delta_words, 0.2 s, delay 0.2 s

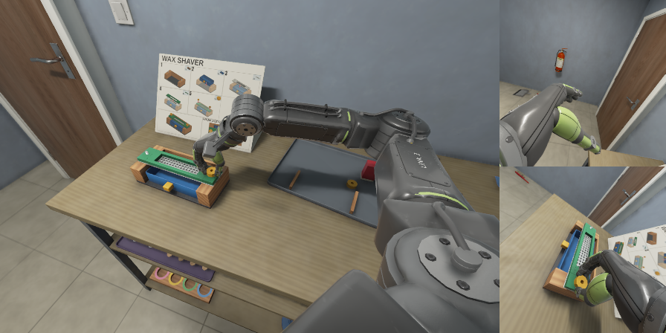R -105 417 423, -1 100 0, -86 -1 51, 19, tips 13 30 124, 24 62 124, 8 66 126, -10 43 56, -22 41 51. L -464 22 133, -16 52 84, 98 19 6, 96, tips 15 12 123, 21 -106 124, 4 -106 125, -13 -107 122, -28 -104 102. Base. Head -35 43. Camera 514, 0 69 73, 100 0 0

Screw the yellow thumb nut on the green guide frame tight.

R right 0 cw 1 close 15t512530487i497489496m498481492r500499500l501499500 L away 1 tipaway 0 B500500500
